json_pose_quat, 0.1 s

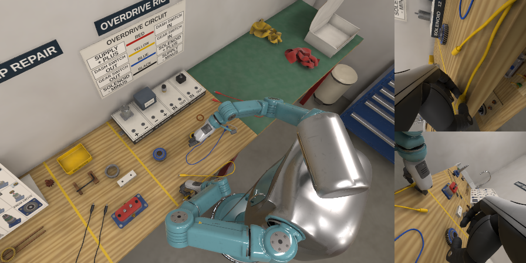R 487 -15 136, 28 16 -95, 27 93 24, 13, tips 17 27 106, 18 67 108, 6 43 75. L 397 192 0, 8 56 -82, -99 13 -1, 4, tips 17 -32 106, 18 -59 108, 6 -43 74. Base. Camera 285 430 1141, 20 -44 -88, -84 -53 8
{"right": {"position": [0.487, -0.015, 0.136], "rotation": [0.127, 0.155, 0.974, 0.104], "gripper": 0.013, "thumb": [0.017, 0.027, 0.106], "index": [0.018, 0.067, 0.108], "middle": [0.006, 0.043, 0.075]}, "left": {"position": [0.397, 0.192, 0.000], "rotation": [0.227, -0.630, 0.717, 0.194], "gripper": 0.004, "thumb": [0.017, -0.032, 0.106], "index": [0.018, -0.059, 0.108], "middle": [0.006, -0.043, 0.074]}, "base": [0.000, 0.000, 0.000]}

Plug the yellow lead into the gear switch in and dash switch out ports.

{"right": {"position": [0.486, -0.015, 0.136]}, "left": {"position": [0.395, 0.193, -0.003], "rotation": [0.225, -0.628, 0.719, 0.197], "gripper": 0.000, "thumb": [0.018, -0.043, 0.101], "index": [0.020, -0.051, 0.103], "middle": [0.006, -0.043, 0.071]}}
